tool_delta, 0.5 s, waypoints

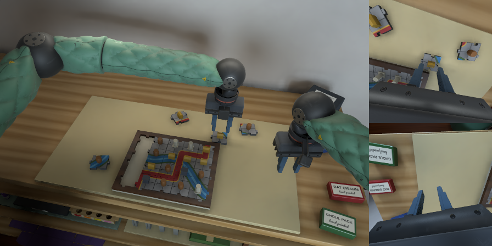R 295 637 476, 0 100 0, -100 0 0, 34. L 129 667 655, 0 100 0, 99 0 -16, 34. Camera 733, 1 70 71, 100 -2 0

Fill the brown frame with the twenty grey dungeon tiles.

R500500500 L500501509499500500500
